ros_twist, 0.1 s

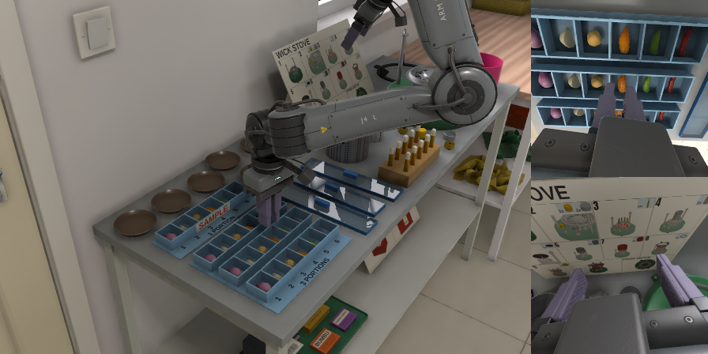R 349 -278 255, 48 -7 -87, 8 -99 12, 94. L 181 354 72, 0 -1 -100, -14 -99 1, 15. Base. Camera -356 1075 739, 51 -67 -53, -80 -60 0

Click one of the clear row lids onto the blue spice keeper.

right_twist: {linear: {x: 0.000, y: 0.000, z: 0.000}, angular: {x: 0.00, y: 0.00, z: 0.00}}
right_gripper: {position: 0.094}
left_twist: {linear: {x: -0.013, y: -0.005, z: -0.004}, angular: {x: 0.02, y: -0.08, z: 0.56}}
left_gripper: {position: 0.015}
cmd_vel: {linear: {x: 0.000, y: 0.000}, angular: {z: 0.00}}
